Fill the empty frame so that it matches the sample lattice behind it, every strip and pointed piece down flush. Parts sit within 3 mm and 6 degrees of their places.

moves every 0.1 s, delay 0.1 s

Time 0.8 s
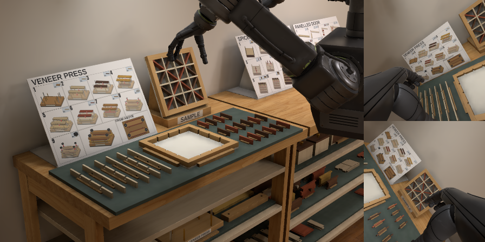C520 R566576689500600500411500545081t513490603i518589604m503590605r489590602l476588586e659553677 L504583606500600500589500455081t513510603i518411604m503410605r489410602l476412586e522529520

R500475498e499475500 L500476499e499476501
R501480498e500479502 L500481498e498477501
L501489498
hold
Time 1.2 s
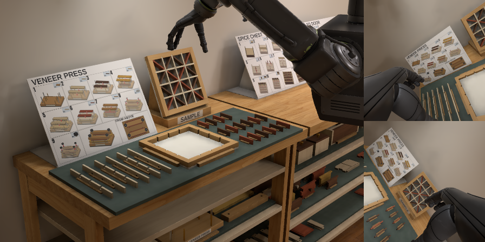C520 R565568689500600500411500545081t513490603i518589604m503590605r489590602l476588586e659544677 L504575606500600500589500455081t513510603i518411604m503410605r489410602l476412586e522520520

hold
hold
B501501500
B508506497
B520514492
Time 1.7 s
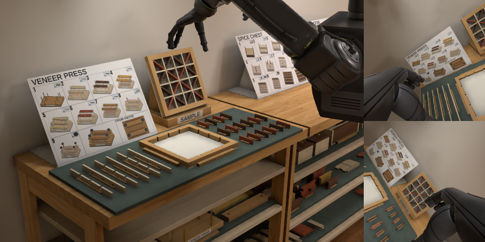C520 R565568689500600500411500545081t513490603i518589604m503590605r489590602l476588586e659543678 L504575607500600500589500455081t513510603i518411604m503410605r489410602l476412586e521518520

B532523488
R492500498 B540529485
B543531484
B541529485
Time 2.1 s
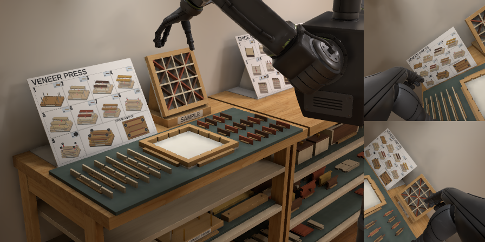C520 R556568688500600500412500548081t513490603i518589604m503590605r489590602l476588586e648542674 L492574608500600500588500452081t513510603i518411604m503410605r489410602l476412586e505519521

B534524488
B523516492
hold
hold
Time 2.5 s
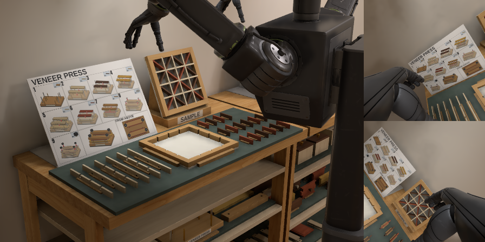C520 R539568688501600500414501551081t513490603i518589604m503590605r489590602l476588586e635544670 L473575610501600500586499449081t513510603i518411604m503410605r489410602l476412586e486518523

hold
hold
hold
hold
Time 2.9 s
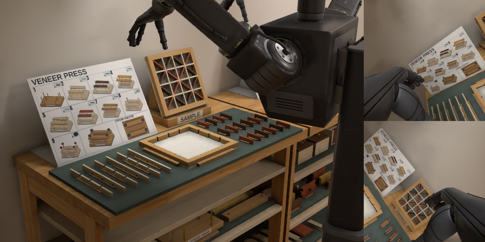C520 R543568688499600500414500551081t513490603i518589604m503590605r489590602l476588586e635543670 L476574610500600500586500449081t513510603i518411604m503410605r489410602l476412586e486518523

hold
hold
hold
hold
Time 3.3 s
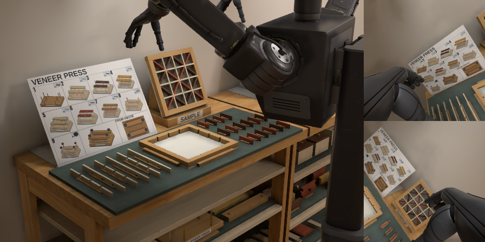C520 R540568688500600500414500551081t513490603i518589604m503590605r489590602l476588586e634543670 L474575610500600500586500449081t513510603i518411604m503410605r489410602l476412586e485518523

hold
hold
hold
Rr500499500
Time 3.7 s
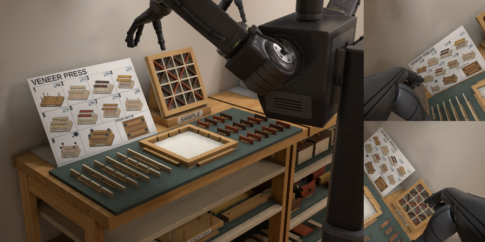C520 R541568688500600500414500551081t513490603i518589604m503590605r489590602l476588586e634543670 L475575610500600500586500449081t513510603i518411604m503410605r489410602l476412586e485518523

Ri501500500m501500500r500483501l501493503
Ri502500500r501456489l503469505
Rm502500500r502446464l506449489
Rr502463455l505453465
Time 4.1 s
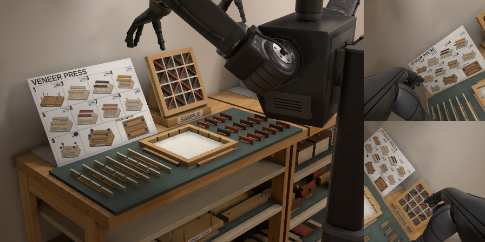C520 R541568688500600500414500551081t513490603i519589604m504590605r490571602l477578590e634543670 L475575610500600500586500449081t513510603i518411604m503410605r489410602l476412586e485518523

Rr501486465l504475460
Rl501496474
Rr500500496l500501493
Rr500500498l501500498
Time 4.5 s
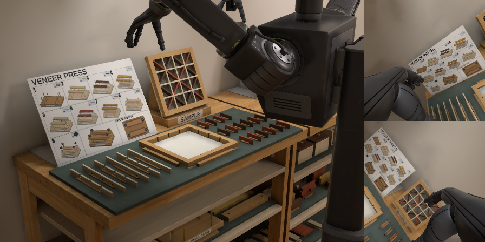C520 R541568688500600500414500551081t513489603i520589604m505590605r491534558l482532553e634543670 L475575610500600500586500449081t513510603i518411604m503410605r489410602l476412586e485518523

R499501496498500501500l500500498
R494504490493500504500l500500499
R487509480484501507500l500500499e498502502
R480513469474503511500e497504503
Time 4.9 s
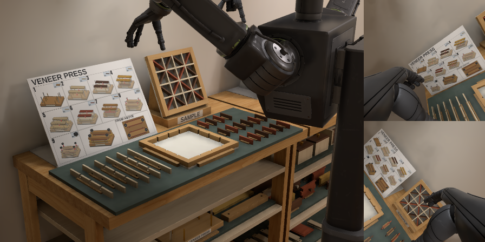C520 R540569687499600497414500551081t513489603i520589604m505590605r491533556l482533550e634544671 L475575610500600500586500449081t513510603i518411604m503410605r489410602l476412586e485518523

R473515459463506514500e496505504
R468513452452511517500e494512507
R464507449440516518500e494515508
R463499453429523518500e495518508
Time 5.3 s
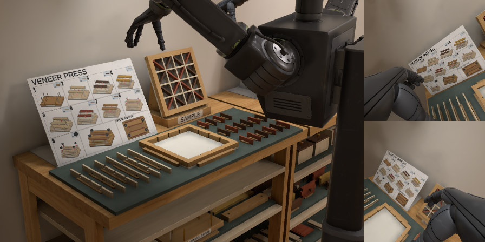C520 R531573674483590460417509555081t513489603i520589604m505590605r491533556l482532550e633545672 L475575610500600500586500449081t513510603i518411604m503410605r489410602l476412586e485518523

R462493466419531516500e495520508
R463490486410539511500e496524508
R466497513403547506500e496525507
R473516540397555499500e497527506
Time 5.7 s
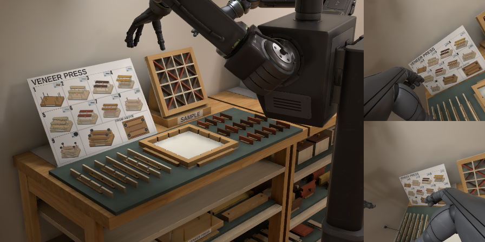C520 R517570659449523417431547555081t513489603i520589604m505590605r491533556l482532550e631551675 L475575610500600500586500449081t513510603i518411604m503410605r489410602l476412586e485518523

R485544562394562493500
R504578572394567487500
R527607569396571482500e504527500
R547620556400574481500e506530500
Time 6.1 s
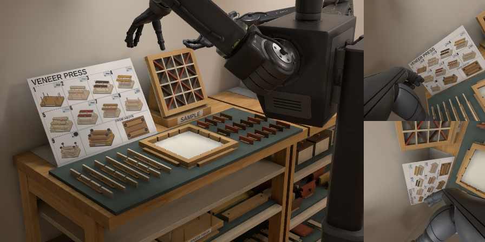C520 R508579679410458490458591500081t513489603i520589604m505590605r491533556l482532550e630560676 L475575610500600500586500449081t513510603i518411604m503410605r489410602l476412586e485518523

R559611539405573484500e509537497
R562587524411571492500e514544490
R561561513416568499500e520546484
R558542503422564503500e522546479
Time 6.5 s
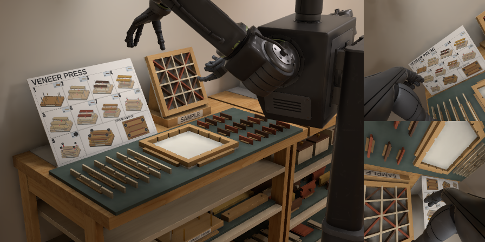C520 R525618700443521579444561444081t513489603i520589604m505590605r491533556l482532550e633573675 L475574610500600500586500449081t513510603i518411604m503410605r489410602l476412586e486518523

R554529493429558504500e523541476
R549519485436550504500e521535475
R543511481444542503500e519528476
R537505480452534503500e516522478
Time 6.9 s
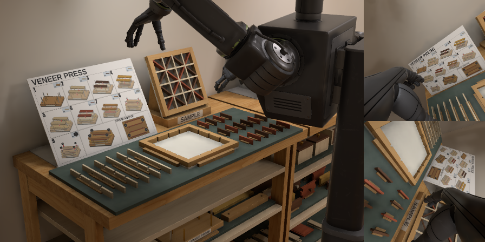C520 R546633698492584553407513466081t513489603i520589604m505590605r491533556l482532550e642589667 L475575610500600500586500449081t513510603i518411604m503410605r489410602l476412586e486518523

R529500482462526502500e514516481
R522498486472519502500e510511486
R514497490482512501500
hold
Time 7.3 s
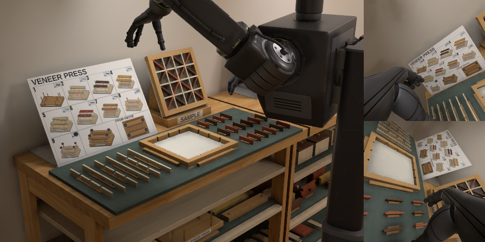C520 R557635691500600508400500497081t513489603i520589604m505590605r491533556l482532550e647596659 L475575610500600500586500449081t513510603i518411604m503410605r489410602l476412586e485518523

hold
hold
hold
hold
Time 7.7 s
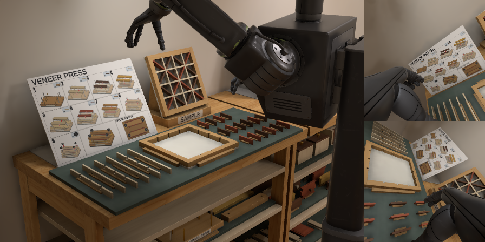C520 R559634690500600500400500502081t513489603i520589604m505590605r491533556l482532550e648596658 L475575610500600500586500449081t513510603i518411604m503410605r489410602l476412586e486519523

hold
R501498497
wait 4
Lr500501500
Li501500500m501500500r500517501l501507503
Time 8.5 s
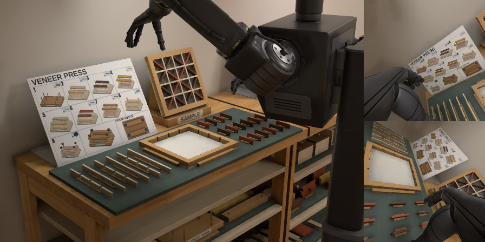C520 R559634689500600500400500502081t513489603i520589604m505590605r491533556l482532550e648596658 L475575610500600500586500449081t513510603i518411604m503410605r489410602l476412586e486519523

Li502500500r501544490l503531505
Lm502500500r502554464l506551489
Lr502538456l505547465
Ll504525460
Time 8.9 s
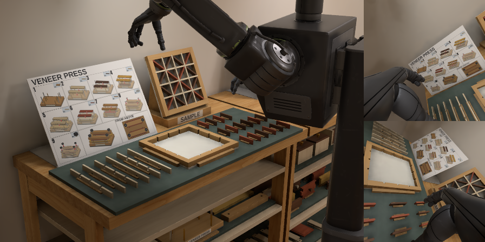C520 R559634689500600500400500502081t513489603i520589604m505590605r491533556l482532550e648596658 L475575610500600500586500449081t513510603i520411604m505410605r491461582l479454586e486519523

Ll501504474
Ll500499493
Lr500500496l500499497
L500503498499502499500r500500498
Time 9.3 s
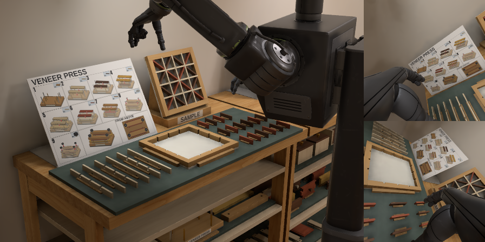C520 R559634689500600500400500502081t513489603i520589604m505590605r491533556l482532550e648596658 L475575610500600500586500449081t513511603i520411604m505410605r492467559l482467552e486519523

L499511499498508497500r500500498
L496523499497516495500r500500499
L493537498496525492500e474537493
L490549496496532491500e468551489
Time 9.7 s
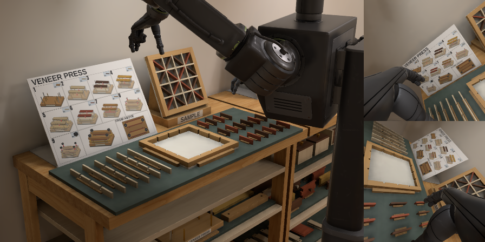C520 R559634689500600500400500502081t513489603i520589604m505590605r491533556l482532550e648596658 L474580610504600497579495439081t513511603i520411604m505410605r492467556l482467550e483521522

L487560492498537491500e466564484
L484568488501540494500e470570478
L482574483504540497500e476574473
L482575478507537500500e484572471
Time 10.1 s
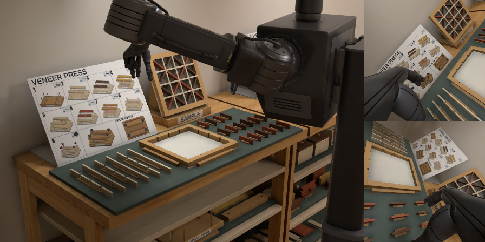C520 R558634689500600500400500502081t513489603i520589604m505590605r491533556l482532550e648596658 L470600608510599490544487411081t513511603i520411604m505410605r492467556l482467550e472541517

L483573474508532503500e492565467
L484567472509527505500e498556468
L487557473508521506500e502545473
R501499499 L491542478506515505500e503532480
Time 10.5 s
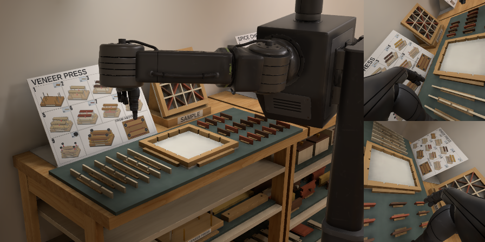C520 R559634689500600500400500502081t513489603i520589604m505590605r491533556l482532550e648597658 L463625600505600496508496400081t513511603i520411604m505410605r492467556l482467550e468563507

L495525485503508504500e503520487
L498512492
hold
hold
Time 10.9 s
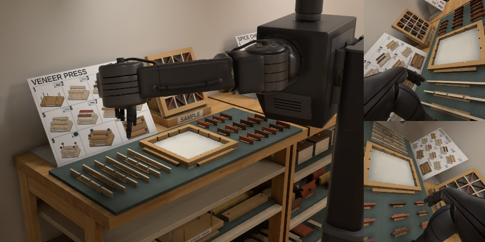C520 R559634689500600500400500502081t513489603i520589604m505590605r491533556l482532550e648596658 L461634596500600500498500400081t513511603i520411604m505410605r492467556l482467550e469572501

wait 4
L501499498
hold
L501499498
hold
hold
L501499499500502500500t500496501i500507501m500504500
L502500500500504500500t500491501i500512501m500509500
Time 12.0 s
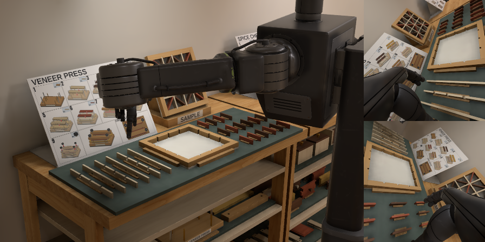C520 R559634689500600500400500502081t513489603i520589604m505590605r491533556l482532550e648596658 L462634596500600500499500400081t513511603i520411604m505410605r492467556l482467550e469572501

L503501502500508500500t500489501i500514501m500512500
L504503503500511500500t500487500i500512500m500512500
L505504504501513500500t500488500i500511500m500512500
L505506504501514500500t500488500i500511500m500512500
